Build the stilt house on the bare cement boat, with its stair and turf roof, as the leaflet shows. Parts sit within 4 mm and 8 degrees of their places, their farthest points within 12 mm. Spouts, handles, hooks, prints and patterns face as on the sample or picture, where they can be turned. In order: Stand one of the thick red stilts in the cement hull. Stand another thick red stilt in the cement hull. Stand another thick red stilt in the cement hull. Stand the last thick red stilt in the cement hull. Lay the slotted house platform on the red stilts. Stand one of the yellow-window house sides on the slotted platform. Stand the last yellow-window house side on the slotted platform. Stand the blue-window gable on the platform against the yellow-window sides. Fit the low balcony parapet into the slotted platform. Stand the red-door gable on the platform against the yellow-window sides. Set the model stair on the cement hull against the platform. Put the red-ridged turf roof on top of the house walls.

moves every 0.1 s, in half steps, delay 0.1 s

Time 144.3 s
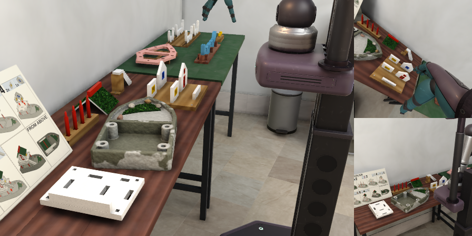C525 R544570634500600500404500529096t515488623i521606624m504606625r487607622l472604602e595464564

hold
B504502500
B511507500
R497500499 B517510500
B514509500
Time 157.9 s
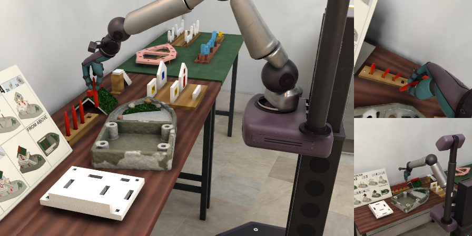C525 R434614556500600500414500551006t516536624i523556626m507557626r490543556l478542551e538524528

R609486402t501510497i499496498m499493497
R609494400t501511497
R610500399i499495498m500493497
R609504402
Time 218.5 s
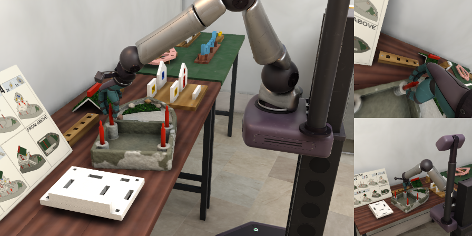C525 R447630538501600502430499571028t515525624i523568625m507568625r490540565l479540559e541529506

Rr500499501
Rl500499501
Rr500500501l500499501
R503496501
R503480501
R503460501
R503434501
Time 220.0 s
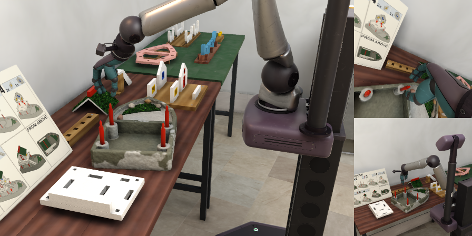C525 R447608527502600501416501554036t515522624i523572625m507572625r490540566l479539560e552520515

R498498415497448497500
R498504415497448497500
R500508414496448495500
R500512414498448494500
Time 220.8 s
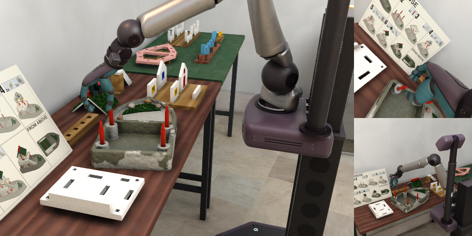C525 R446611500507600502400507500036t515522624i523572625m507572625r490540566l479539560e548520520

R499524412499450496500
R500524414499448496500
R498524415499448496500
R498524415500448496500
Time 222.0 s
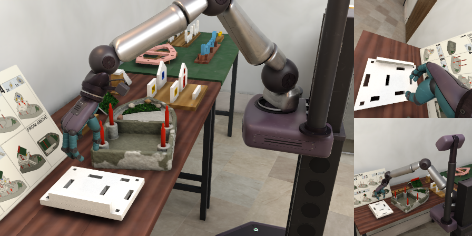C525 R444624458510599512435515426036t515522624i523572625m507572625r490540566l479539560e524537520

R501530411503448497500
R500532414501448497500
R501534418502450499500
R501536428502456499500
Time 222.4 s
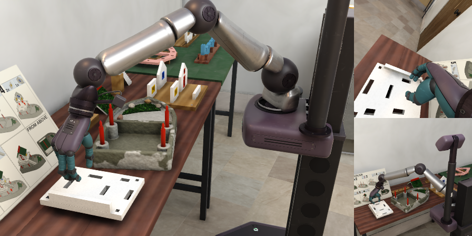C525 R444629444508598516459518411036t515522624i523572625m507572625r490540566l479539560e516550514

R502534441502464499500
R502524462
hold
R502502495500496500500
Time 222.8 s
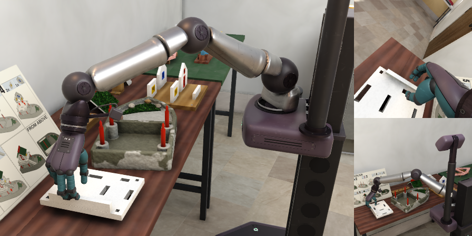C525 R443634437505598518473519406036t515522624i523572625m507572625r490540566l479539560e512559509

R504498499
hold
hold
R504518499t500506500i500496500m500495500
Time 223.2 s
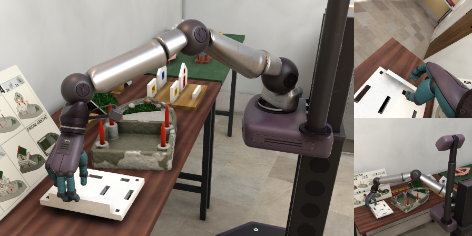C525 R443634436505598518474519405036t515522624i523572625m507572625r490540566l479539560e512560508

R504536499
R506550498i500496500m500495500
R504550499t500503500i500496500m500496500
R504534500i501500500m500499500
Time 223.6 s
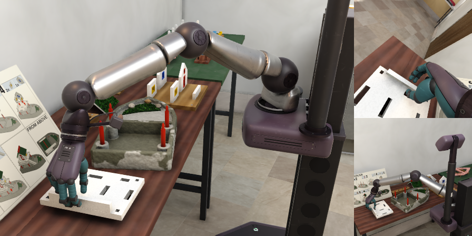C525 R444641436506598518474519405024t515527624i523567625m507566625r490540566l479539560e511562508

R503518501t500508498i500497499m499496499r500500498l500501498
Rt500502500i500499500m500498500r500500499l500500499
Rt500506499i499497500m500496499r500500498l501500498
Rt499501501i500498501m500496501r500500501l501500501
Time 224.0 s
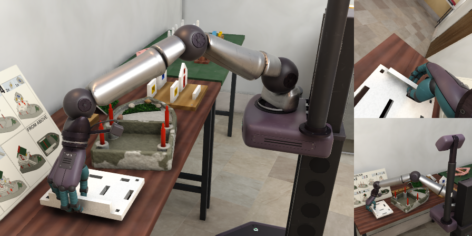C525 R444643436505598518474519405017t515532624i523565625m506563625r490540565l479539558e511563508

Rt500502501i500497501
Rt500502500i501496500m500496500
Rt500504500i500494500m500494500
Rt499500500i500494500m500499500
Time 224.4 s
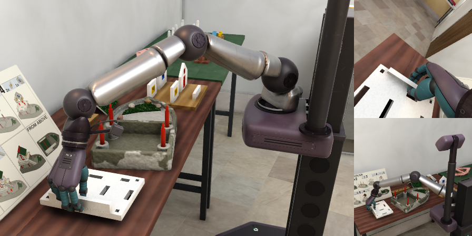C525 R444643436505598518474519405011t515534624i524560626m506559626r490540566l479539560e511563508

Ri500495500
Rt500505498i500498499m500496498
Rt501514496i499496498m500493497r500500498l500500498
Rt502520493i498493497m499490496r500500497
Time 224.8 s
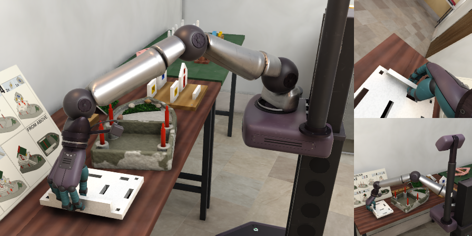C525 R444643436505598518474519405009t515534624i524558625m507558625r490540565l479539559e511563508

Rt502521493i498492497l500500497
Rt502519493i498491497m499490496r500500497
Rr500500497l501501498
Rr500500497l501501498
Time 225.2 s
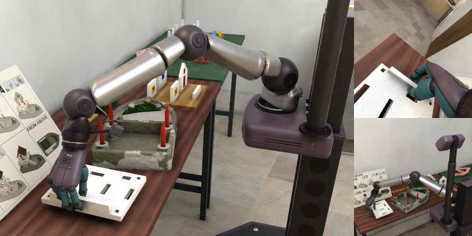C525 R444643436505598518474519405007t515535624i523558626m506557626r490540562l479540556e511563508

Rm500490495r500500497l501501498
Rl500500498
Rr500501497l500500498
R503494501
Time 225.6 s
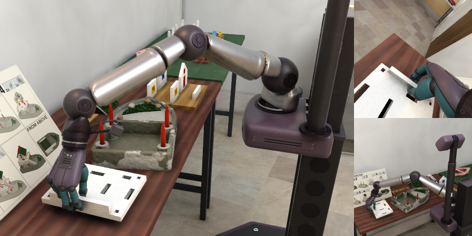C525 R444643436505598518474519405007t515535624i523558626m507557626r490541559l479540553e511563508

R503482501l500501498
R503464503
R505438507r499501499
R507414512500498500500
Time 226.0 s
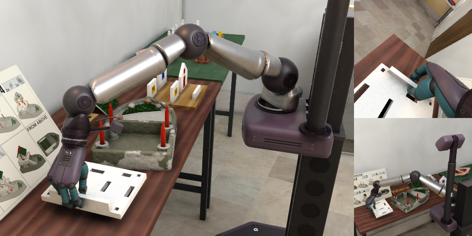C525 R444639436505598518474519405007t515535624i523558626m507557626r490541557l479541551e511561508

R511398522
R515394531500496500500
R520398544500496500500
R525404557500496500500
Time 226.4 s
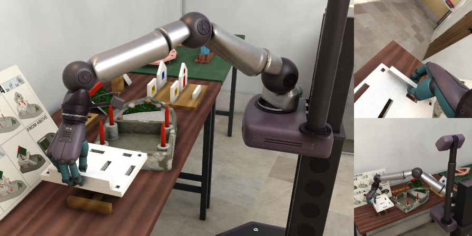C525 R445623440505598518475519405007t515535624i523558626m507557626r490542557l478541551e515552512

R528414570500494500500
R533426582500494500500
R537438593502492499500
R542450604502490499500
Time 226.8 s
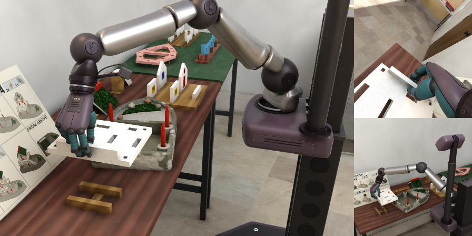C525 R450611452504598518478519404007t515535624i523558626m507557626r490542557l478541551e520541522

R546462615502490499500
R548470625500488500500
R551480632500488500500
R554486634499488498500
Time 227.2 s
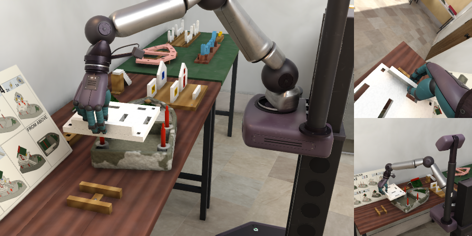C525 R456606470503598519484519403007t515535624i523558626m507557626r490542557l478541551e528530536

R555494635499488498500
R553498632499488498500
R549508621502490499500
R541514602502492499500
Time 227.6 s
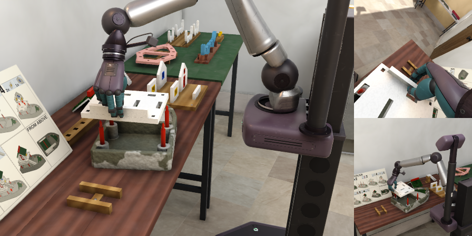C525 R464606491502598518490518402007t515535624i523558626m507557626r490542557l478541551e538523547

R531522576502494499500t501518494r500501499
R520526550
R513520527
R508512514500498500500
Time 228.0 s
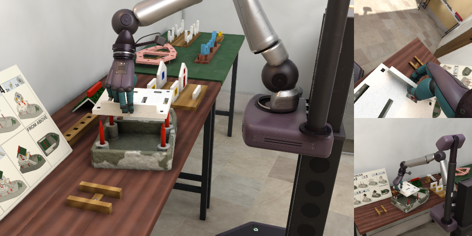C525 R468609501502598519493519402007t515535624i523558626m507557626r490543556l478541551e541522551

hold
hold
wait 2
R503500501498498501500
R504504499496496501500
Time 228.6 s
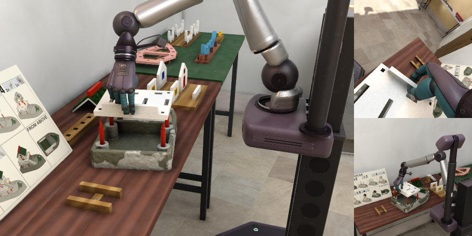C525 R468610501501598519494519402007t515535624i523558626m507557626r490543556l478541551e541522552

R506508498494492500500e494502502
R506510498494492500500
R506512498
R504514499500496500500
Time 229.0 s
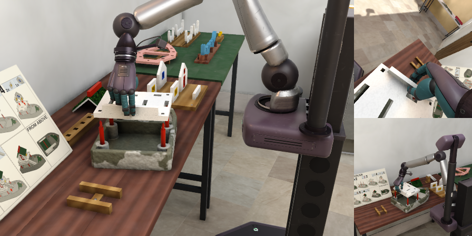C525 R469612501501599516497516401007t515535624i523558626m507557626r490543556l478541551e540522552

R504514499503498501500
R502514499
R502514499
R503512501
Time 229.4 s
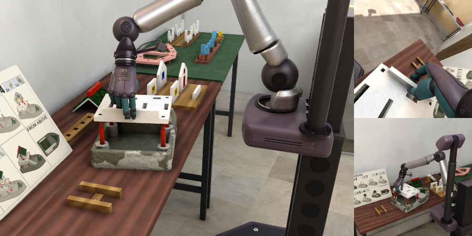C525 R469614500500599517498517401007t515535624i523558626m507557626r490543556l478541551e539523552

R503512501
R503510501
R503510501
R503510501
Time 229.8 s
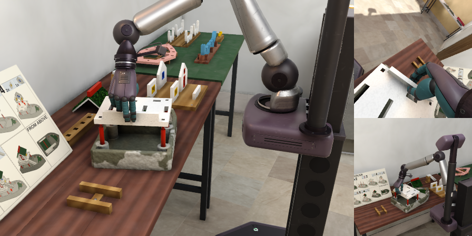C525 R469616500500599517498517401007t515535624i523558626m507557626r490543556l478541551e538523552

R503510503497500499500
R503510503496500500500
R503510503494500500500
R503508503
